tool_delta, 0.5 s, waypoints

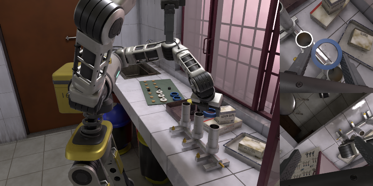R 81 110 689, 0 100 0, 6 0 100, 110. L 277 461 841, 32 82 47, 82 1 -57, 59. Base. Camera 1506, -1 40 92, 100 4 0

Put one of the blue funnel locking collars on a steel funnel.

R500500500 L457534495497500502489 B500500500
